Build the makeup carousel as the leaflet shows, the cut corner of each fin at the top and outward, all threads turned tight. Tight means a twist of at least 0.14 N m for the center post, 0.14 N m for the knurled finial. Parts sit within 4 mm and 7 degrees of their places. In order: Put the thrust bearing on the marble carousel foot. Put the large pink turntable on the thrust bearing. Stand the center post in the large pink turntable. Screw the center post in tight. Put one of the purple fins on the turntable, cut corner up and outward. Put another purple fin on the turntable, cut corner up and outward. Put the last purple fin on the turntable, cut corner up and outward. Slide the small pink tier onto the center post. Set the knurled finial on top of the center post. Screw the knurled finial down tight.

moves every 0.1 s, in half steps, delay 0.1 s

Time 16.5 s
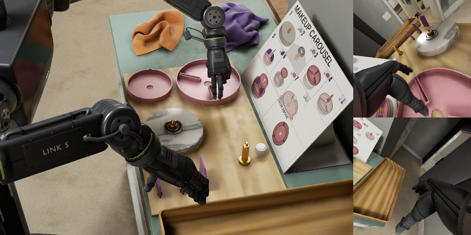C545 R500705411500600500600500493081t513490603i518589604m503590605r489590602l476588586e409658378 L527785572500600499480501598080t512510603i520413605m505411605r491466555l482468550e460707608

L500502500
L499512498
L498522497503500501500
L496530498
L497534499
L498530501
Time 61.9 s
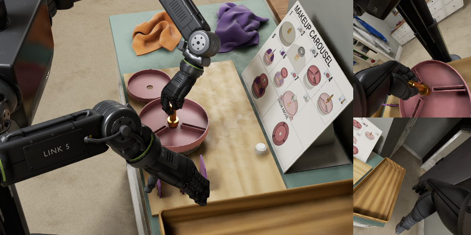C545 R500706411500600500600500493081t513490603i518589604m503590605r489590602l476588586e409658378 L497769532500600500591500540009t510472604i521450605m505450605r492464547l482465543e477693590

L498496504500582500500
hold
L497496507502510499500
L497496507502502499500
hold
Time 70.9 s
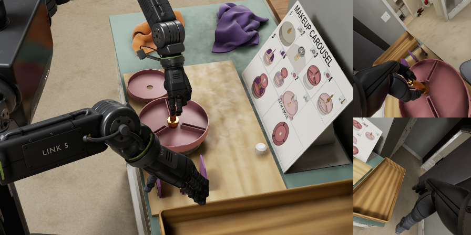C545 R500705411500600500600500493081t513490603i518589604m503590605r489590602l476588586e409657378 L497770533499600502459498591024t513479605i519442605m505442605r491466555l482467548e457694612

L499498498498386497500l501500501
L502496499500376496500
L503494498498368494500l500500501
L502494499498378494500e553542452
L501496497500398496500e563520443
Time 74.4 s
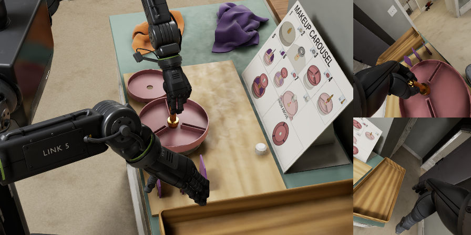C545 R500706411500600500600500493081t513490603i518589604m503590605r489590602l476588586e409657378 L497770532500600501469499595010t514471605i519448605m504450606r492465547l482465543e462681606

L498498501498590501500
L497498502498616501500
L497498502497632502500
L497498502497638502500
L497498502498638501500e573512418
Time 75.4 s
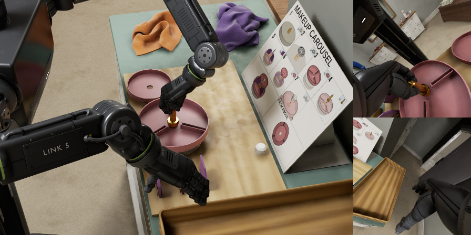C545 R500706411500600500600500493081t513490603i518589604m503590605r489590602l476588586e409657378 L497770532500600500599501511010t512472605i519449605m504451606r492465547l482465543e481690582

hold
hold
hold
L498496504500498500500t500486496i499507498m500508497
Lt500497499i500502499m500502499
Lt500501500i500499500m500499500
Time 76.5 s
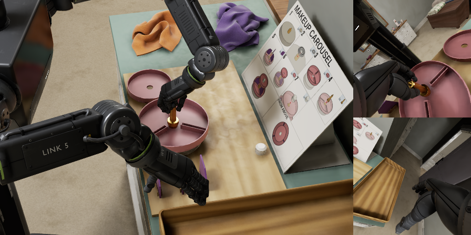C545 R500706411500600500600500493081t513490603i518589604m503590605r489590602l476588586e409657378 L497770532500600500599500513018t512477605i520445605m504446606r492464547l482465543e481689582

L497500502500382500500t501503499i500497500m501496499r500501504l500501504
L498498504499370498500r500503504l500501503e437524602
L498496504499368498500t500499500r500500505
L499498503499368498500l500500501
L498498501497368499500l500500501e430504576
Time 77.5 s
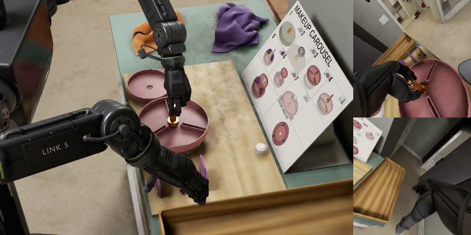C545 R500706411500600500600500493081t513490603i518589604m503590605r489590602l476588586e409657378 L497770533498600502462497593024t513479604i520443605m505442605r492466555l482467548e457695612

L502496499498396497500t500497500i500503500m500503500
L503494501497426495500t500496500i500504500m500504500
L502496499497460495500t500496500i500504500m500504500
Lt500496500i500505500m500504500
Lt500497500i500505500m500504500
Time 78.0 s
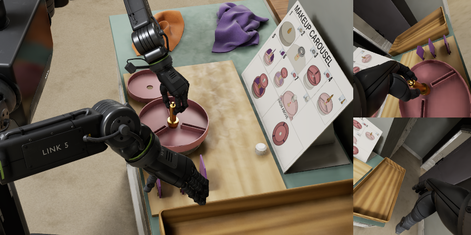C545 R500706411500600500600500493081t513490603i518589604m503590605r489590602l476588586e409657378 L497770532499600500423500564016t513475604i520447605m505446605r492466555l482467549e454701614

L498498501t500497500i500505500m500504500
Lt500501500i499500500m500505500
Lt500496499i499503499m500502499
L497500502502510499500t501488496i498507497m500505497r500500498l500500499
L497500502503542501500t501485495i498509497m499505497l500500498
L496500500501576502500m499506497r500500497
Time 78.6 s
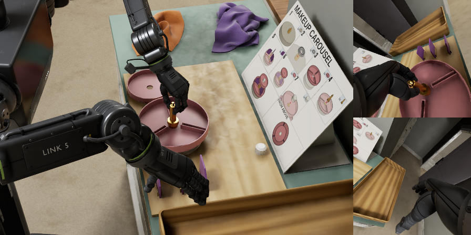C545 R500706411500600500600500493081t513490603i518589604m503590605r489590602l476588586e409657378 L497770532500600501428499570011t513472604i520448605m505449605r492466554l482467549e454701614

L497500502498598501500t501485495i498511497m499507497l500500498e525454487
L499498503497602499500t502484494i499512496m500509496r500500498l500500498e527472483
L499498503499602498500t503483494i499513496r500500498
L498498501499612498500t502484494i498513495r500500498l500499498
L497498499498624501500r500500498
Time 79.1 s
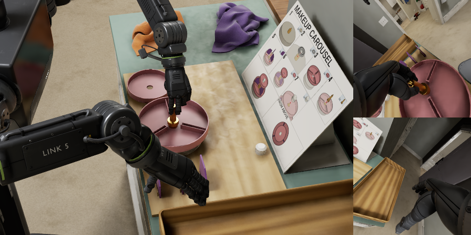C545 R500706411500600500600500493081t513490603i518589604m503590605r489590602l476588586e409657378 L497770532500600502495498600010t513471604i521448606m505449605r492466551l482466546e459696611

L497498499497632502500t501484494m500510496r500500498l500499498
L496498500497632502500
L496498500497632502500r499499498l500499498e573504418
L496498500498632501500e580468402
Re506500501 L496498500500632500500e579438386
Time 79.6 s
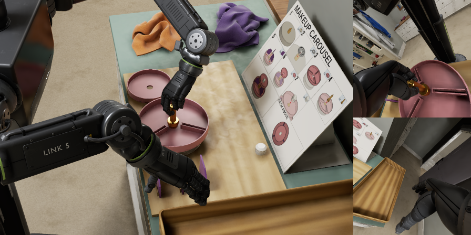C545 R500706411500600500600500493081t513490603i518589604m503590605r489590602l476588586e409657378 L497770532500600499581501558010t512472604i520449605m504450605r492466548l482465543e473699596

L497498502502622499500e568426383
L497498502502584499500t502481493i498510496m500507496r500499499
L496498505
Lt497481492m501506497
hold
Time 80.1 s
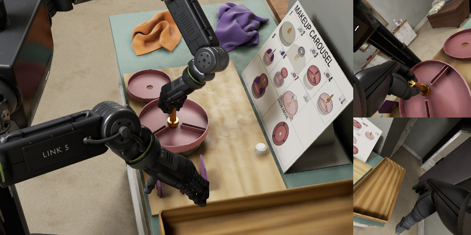C545 R500706410500600500600500493081t513490603i518589604m503590605r489590602l476588586e409658378 L497770532500600500600500505009t516472604i520450605m504451604r491465547l482465543e482690581

hold
Lt497487496i499507498m500505498r500499500
Lt499496499i500502499m500502499r500499500
Lt500501500i500499500m499500500r500501500
Lt500501500i500498500m500498500r500501500
Lt500501500i500498500m500498500
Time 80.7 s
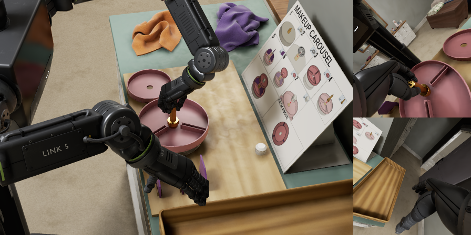C545 R500706411500600500600500493081t513490603i518589604m503590605r489590602l476588586e409658378 L497770532500600500600500505012t515474604i520449605m504450605r492465547l482465543e482690581

L499500503500492500500t500502500i500497500m500497500
L498500501500452500500t500504500i500495500m500495500r500500501l500500501e489498524
L498500501500408500500t499504500m500494500r500500503l500501503
L498500501500378500500t498502500m501496500r500501503l501503503e450512589
L498498504500366500500t498501500r500501506l500501503e435526603
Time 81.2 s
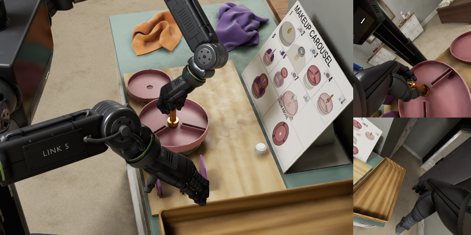C545 R500706411500600500600500493081t513490603i518589604m503590605r489590602l476588586e409658378 L497770532500600501593500538022t515479604i520444605m504443605r492465549l482465545e478690589

L498498504500362500500i500499500
L498496504499362498500l500500501
L498496501499364498500r500500502l500500501e426504578
L498498501499370498500l500500501e432506565
L499496498496378498500l500500501e442508551
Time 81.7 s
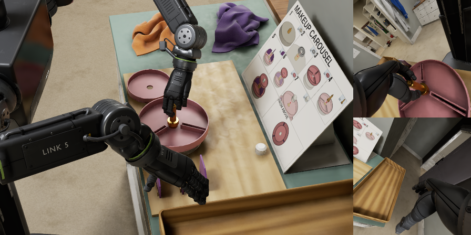C545 R500706411500600500600500493081t513490603i518589604m503590605r489590602l476588586e409658378 L497770533500600503517497599024t513479604i520442605m505442605r492466555l482467547e463692608

L496496498496388498500l500500501e452520540
L495494496496394498500l501501502
L496496498496392498500
L501494497498386497500
L503496498498376494500l500500501
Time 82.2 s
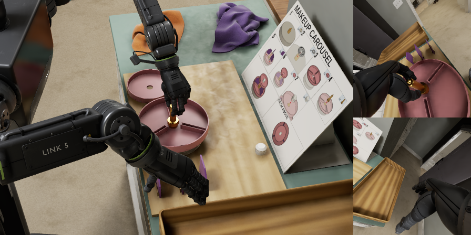C545 R500706411500600500600500493081t513490603i518589604m503590605r489590602l476588586e409658378 L496770533498600502438497578024t513479604i520442605m505442605r492466555l482467549e455698614

L503494498498370494500t500498500i500501500
L503494498498398494500t500495500i500504500m500504500e541534464
L501494497497442495500
Lt500495500i500504500
Lt500496500i500504500m500504500
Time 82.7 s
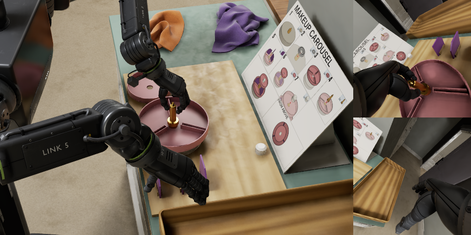C545 R500706411500600500600500493081t513490603i518589604m503590605r489590602l476588586e409657378 L497770532499600500402499518017t513475605i520446605m505446605r492466555l482467550e460705609

Lt500501500i500504500m500504501
Li500505500
Li500499500m500505500
L498500501502502499500i500499500m500506500
L497500502500536500500t500496499i499503499m500502499
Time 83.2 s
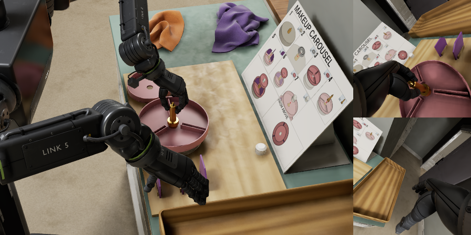C545 R500706411500600500600500493081t513490603i518589604m503590605r489590602l476588586e409657378 L497770532500600500401500517014t512476605i520448606m505450606r492466555l482467550e460705609

L497500502501580502500t501488497i499507498m500504497r500500499l500500499
L494500502501612502500t501485496i499509498m499505496r500500497l501500498
L494500502498624501500t501486495i499509497m499507496e478450521
L496498500497620499500t499485495i498512496m500508496l501500498
L497498499496610498500t498485495i497515495m501509496r500500498l501500498
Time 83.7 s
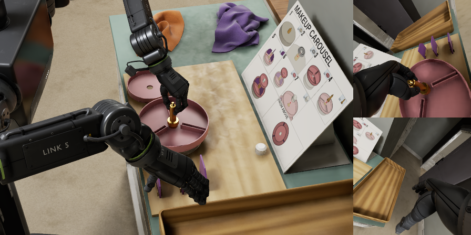C545 R500706411500600500600500493081t513490603i518589604m503590605r489590602l476588586e409658378 L497770533498600502432497574009t515471603i521447606m504451604r492466553l483467548e455697613

L497496499497602499500t498485495i497517494r500500498
L494496499497606499500t497485494m500507497r500500498l500500498
L492496498498616501500i497518493m500505498r500500498l500500498
L491496496496628500500m500503499r500500498
L490496499497632502500
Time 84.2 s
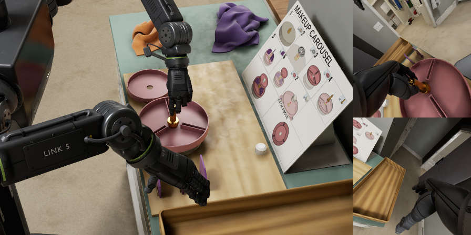C545 R500706411500600500600500493081t513490603i518589604m503590605r489590602l476588586e409658378 L498770533500600502508498600006t514470603i520445606m505457603r492467550l483467545e462697608

L490496499497634502500m500499500r500499498l500499499e570518427
L489496502498630501500m500496502l500499499e570502420
L489496502498594501500e553492435
L489496505501552502500i498520493m501493504r499499499l500499499e528492463
L490496506
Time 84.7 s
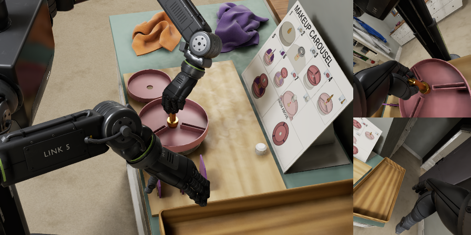C545 R500706410499600500600501493081t513490603i518589604m503590605r489590602l476588586e409658378 L498770531500600499581500559004t514470603i519446606m504460602r492466548l482466544e474698595

hold
Lt500485494i496519492m501492504r500499499l500499499
hold
Lt500491497i497512496m500495503
Lt500498500i500502500m500499501r500500501l500501501
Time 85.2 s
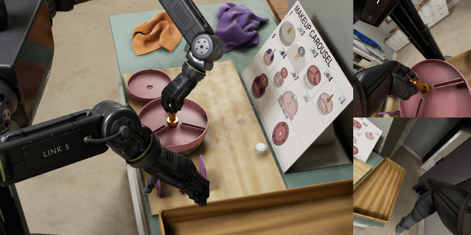C545 R500706410499600500600501493081t513490603i518589604m503590605r489590602l476588586e409658378 L498770531500600500583500555003t512470603i521447606m504461602r492464547l482465543e474698594

Lt500501500i500499500m500499500r500501501
Lt501501500i500499500m500498500
Lt501502500i500498500m500496500
L493498507t501502500i500498500
L493500507500482500500t500508500i500495499m501486502r500500502l500500501
L492500505500440500500t500507500i499497499m501483503l501502502
L490498506500400500500t500504501i499499499m501478504r500501505l501501505e448496564
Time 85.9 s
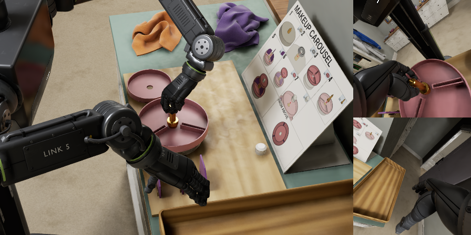C545 R500706410499600500600501493081t513490603i518589604m503590605r489590602l476588586e409658378 L498770531500600500576500564017t512478604i521441606m504454601r492466549l482466545e473698596

L488498508500374500500i499501500m502478504r500501503e434484575
L496496505500368500500i499501500m501490502r500500502l500500503
L499498503500372500500m500501501r500500502
L502498499497384499500t500496500i499503500m499502500r500500503l500500502
L500496496494418499500t500494500i500506500m500505500
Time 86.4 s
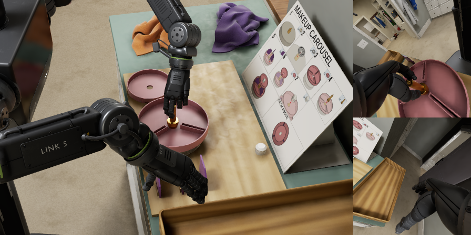C545 R500705411500600500600500493081t513490603i518589604m503590605r489590602l476588586e409657378 L497770533500600503502498600026t512478605i520442606m506437606r492466553l482467549e460694610

L497496495494456499500i500502500m500505500
Lt500495500m500505500
Lt500495500i500498500m500505500
Lt500500499m500505500e500508500
Lm500505500
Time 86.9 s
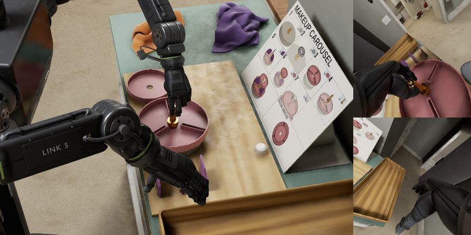C545 R500706411500600500600500493081t513490603i518589604m503590605r489590602l476588586e409657378 L497770532500600500475500597015t512472605i520444606m505445605r492466555l482467550e458692611

Lm500506500
L497498499500506500500m500506500
Re504498502 L497500502502538499500i500502499m500501499e507524496
L497500502500576500500t501496499i500504499m500502498r500500499l500500499
L497500502500608500500t501495499r500500498l500500498
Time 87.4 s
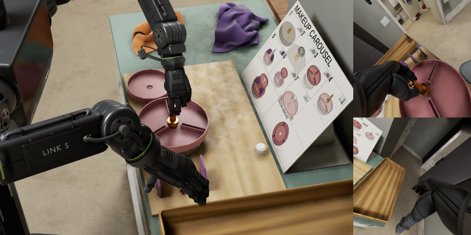C545 R500706411500600500600500493081t513490603i518589604m503590605r489590602l476588586e409657378 L497770532500600501487499599014t512474604i520445605m505448606r492466555l482467550e459696610

L497498499498624501500t501495499i499504500m500503499r500500497l501500498
L497498499498634501500t500495499i499504499m500505498l501500498e571516429
L496498500498636501500t500494498r500500498l501500498e577500416
L496496500498608501500t499493498i499504499m500506498r500500498
L497496502498564501500t498494498i500503499m500505498r500500498l500500498e538490452
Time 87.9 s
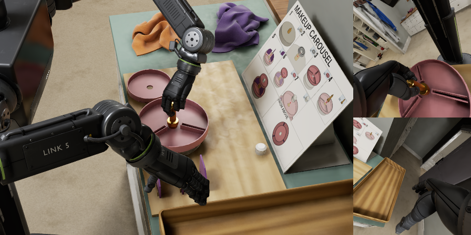C545 R500706411500600500600500493081t513490603i518589604m503590605r489590602l476588586e409657378 L497770532500600500577500564011t515472604i520447605m505448605r492466552l483467547e473699597

Lt497492497r500500498l500500498
Lt496494498i500501499m500503498r500500498
Lt495493498i500502500m500504499r500500498l500500498
L497498502502500499500t496492497m500504498
Lt498496499i500501500m500503499
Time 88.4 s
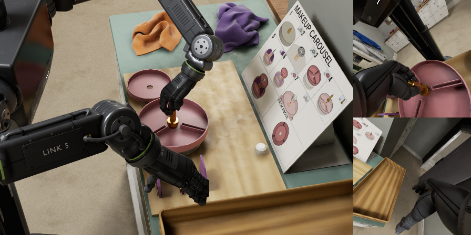C545 R500706411500600500600500493081t513490603i518589604m503590605r489590602l476588586e409658378 L497770532499600499584501555011t515472604i520448605m505448605r492467549l482467545e474698594

Lt501500500i500499500m500501500r500500501l500500501
Lt501501500i500498500m500499500
Lt501502500i500497500
Lt500502500i500497500m500498500
L498498501500498500500t500503500i500497500m500498500
L498498501500470500500t500502500i500499500
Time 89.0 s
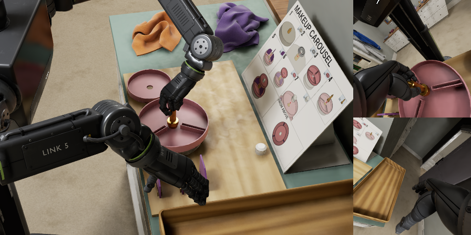C545 R500706411500600500600500493081t513490603i518589604m503590605r489590602l476588586e409658378 L497770532500600500584500555016t516475604i520445605m505446606r492467550l482467545e475698594

L497498502500426500500t499502500i500499500m500497500r500500502l500500501
L497500502500390500500t498502500i500499500r500500503l501501502e443490570
L497498502499370498500t498502500r500500503l501501502
L497498502499370498500t498502500r500499503l501501502
L498498501499374498500i500499500r500499503e446468549
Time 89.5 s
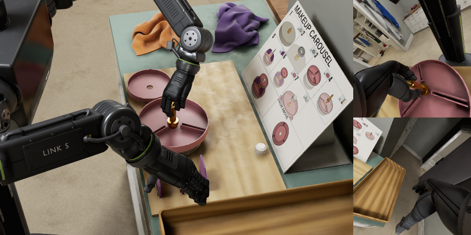C545 R500706411500600500600500493081t513490603i518589604m503590605r489590602l476588586e409658378 L497770532500600502534498594022t514478604i520443605m505443606r492467553l483468547e464696606

L497498499497392499500t499497500i500503500m500505499l500499502
L498496497496430500500i500504500
L495496496t499496500m500505499
Lt500497500i500505500m500504500l500500501e493508507
Lt500497500i500504500m500504500
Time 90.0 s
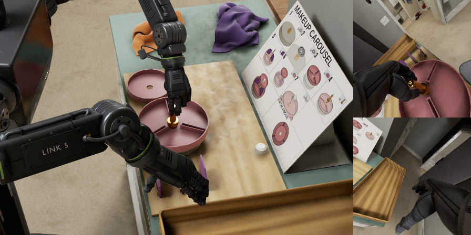C545 R500706411500600500600500493081t513490603i518589604m503590605r489590602l476588586e409657378 L497770532499600500475500597014t513474604i520447605m505448605r492466555l482467550e459692611

Lt500497500i500505500m500499500
Lt500501500i499501500m500501500
Lt500496499i499503499m500503499l500500499
L498500501500512500500t501492498i499505498m500506498r500500497l500500498e499512503
L499500503502548499500t501491497i499506498
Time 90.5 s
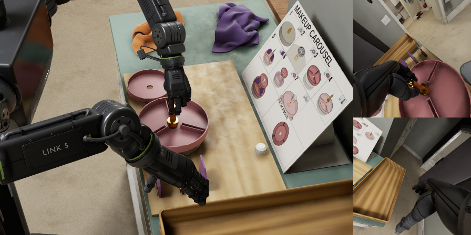C545 R500706411500600500600500493081t513490603i518589604m503590605r489590602l476588586e409657378 L497770532499600500477500597012t513473604i520448606m505449605r492466555l482467549e458693611

L499500503500586500500t501491497l501500498
L497498502500614500500i499507498m500505498r500500498l501500498
L496498500497628502500t498493498r499500498
L496498500497636502500r499500498l500500498e570518427
L494498502498632501500t496493498r500500498l500500498e576498414
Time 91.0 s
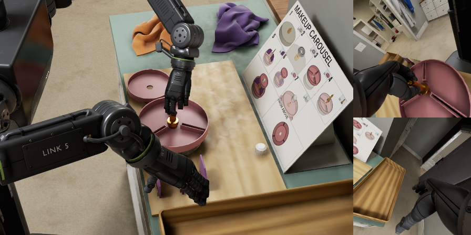C545 R500706411499600500600501493081t513490603i518589604m503590605r489590602l476588586e409657378 L497770532500600501554500584010t516471604i520448606m504449605r492466551l483467546e468699602

L496498500497596499500
L498498501500552500500i499504498m501506497r500499498l500500498
hold
Lt495491497i499502499r500499498l500499499
hold
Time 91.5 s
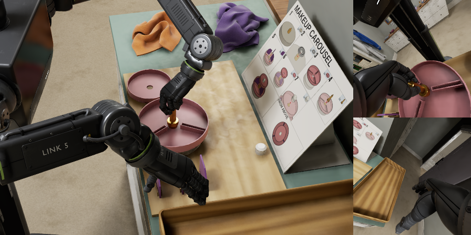C545 R500706411500600500600500493081t513490603i518589604m503590605r489590602l476588586e409657378 L497770532499600500584501554010t516472604i520451604m505449605r492465549l482467544e474698594

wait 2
Lt496495499i500501500m500504499
Lt500499500i500501500m500501500
Lt500501500i500499500m500499500
Lt500502500i500498500m500498500
Lt499502500i500498500
L498500501500492500500t499503500i500497500m500498500
L498498501500454500500t500503500i500497500m500497500
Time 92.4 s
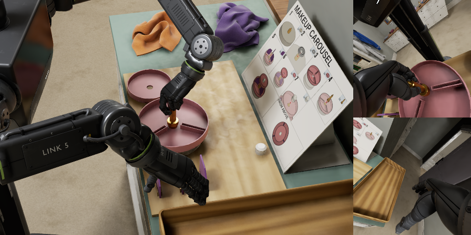C545 R500706411500600500600500493081t513490603i518589604m503590605r489590602l476588586e409657378 L497770532500600500584500555015t516474604i520448605m506446606r492465548l482466544e474698594

L498498501500410500500e456490557
L497498502499380498500t499502500i500498500r500500501l500500501
L496498505499370498500t498502500i500498500r500500503l500501503
Re503498501 L497498502499372498500r500501503e439474558
L498498501499376498500t498502500r500501506l500501505
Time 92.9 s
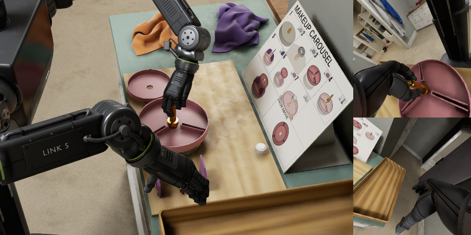C545 R500705411500600500600500493081t513490603i518589604m503590605r489590602l476588586e409658378 L497770533500600502527498596021t515478604i520444605m506443606r492465550l482467545e463695607

L497498499497386499500i500499500e463468531
L495496496497394499500e464506530
L495496496497402499500
L496498498497394499500
L498498501498382497500
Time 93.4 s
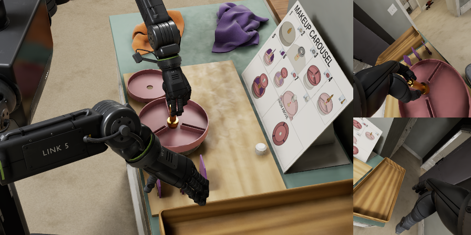C545 R500706411500600500600500493081t513490603i518589604m503590605r489590602l476588586e409657378 L497770532498600502448497585024t513479604i520443605m506443606r492466555l482468550e455696613

L500496500500372496500e520548483
L503494498498368494500t500499500m500503499r500500501
L503494498498400494500t500495500i500504500m500506499
L502498499500444496500m500505500
Lm500504500
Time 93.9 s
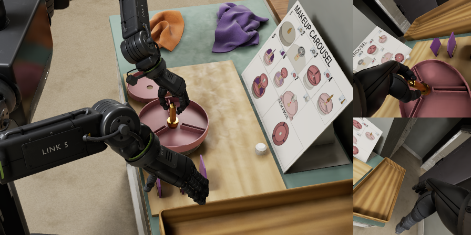C545 R500706411500600500600500493081t513490603i518589604m503590605r489590602l476588586e409657378 L497770532500600499401500516018t513477604i520444605m506447605r492466555l482468550e461705608

L497500502t500501500i500504500m500504500
Li500504500m500505500
Li500504500m500505500
Lt500498500i499500500m500501500
L496500500500502500500t500490498i499503499m499503498r500500498l501499499
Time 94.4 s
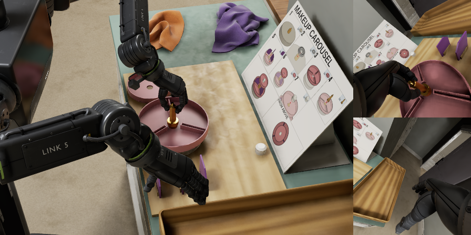C545 R500706411500600500600500493081t513490603i518589604m503590605r489590602l476588586e409657378 L497770532500600500401500512014t513477604i520449605m506452606r492466556l482468550e461705608

L496500500500536500500t501483495i499506498m499506496l501500498
L496500500501580502500t502481494i499509497m499508496r500500497e464470533
L497500502501614502500i499510496m500510495l500500498
L496500500498628501500t500482493i498511496r500500498l500500498
Re504498502 L496498500496622500500i498513496r500500498e496440505
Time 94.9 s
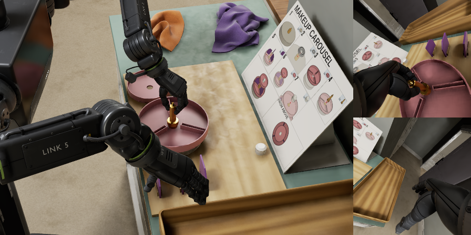C545 R500705411500600500600500493081t513490603i518589604m503590605r489590602l476588586e409657378 L497770533499600502417498556009t516472604i520447605m505453604r492466553l482467547e455699613

L494498499496610500500t496484494i498514495r499500498l501499498
L494496499499600498500t494485494i498516494m499507497r499500498e523474483
Re506500501 L493496497499604498500m499505499r500500498l500499498e523518483
L492496498497614499500
L492496498497624502500t501486495i497518493m500501500r500499498l500500498
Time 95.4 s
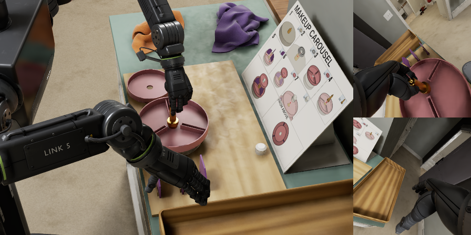C545 R500706410500600500600500493081t513490603i518589604m503590605r489590602l476588586e409658378 L498770532501600502494498600004t511469603i521446606m504459603r492466550l482466544e459696610

L492496498497632502500
L490496499498636504500e571512429
L490496499499636503500t501486495i497518494m501497501r500499499l500499500e575498417
L489496502499604503500m501495503e563490424
L489496502501560502500i496520493m501493504r500499499l500499500
